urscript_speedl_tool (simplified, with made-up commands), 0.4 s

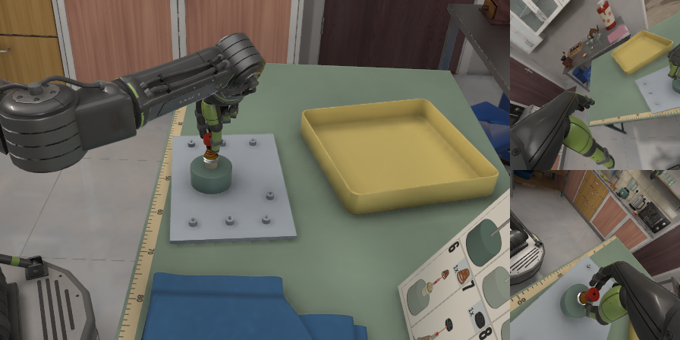R -56 568 872, 1 100 -1, -30 1 95, 33, tips 15 23 124, 24 71 126, 7 71 125, -10 40 66, -21 39 59. L -242 354 1132, 0 100 0, -93 0 -36, 96, tips 15 12 123, 21 -106 124, 4 -106 125, -13 -107 122, -28 -104 102. Base. Camera 674, 2 59 81, 100 -4 0

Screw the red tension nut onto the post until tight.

right: speedl(in_tool([0.003, 0.005, 0.003, 0.00, -0.02, -1.97]), a=5)
right: rq_move(167)
right: set_thumb([0.000, 0.000, 0.000])
right: set_index([0.000, 0.000, 0.000])
right: set_middle([0.000, 0.000, 0.000])
right: set_ring([0.000, 0.000, 0.000])
right: set_little([0.000, 0.000, 0.000])
left: speedl(in_tool([0.000, 0.000, 0.000, 0.00, 0.00, 0.00]), a=5)
left: rq_move(0)
left: set_thumb([0.000, 0.000, 0.000])
left: set_index([0.000, 0.000, 0.000])
left: set_middle([0.000, 0.000, 0.000])
left: set_ring([0.000, 0.000, 0.000])
left: set_little([0.000, 0.000, 0.000])
set_base([0.000, 0.000, 0.000])
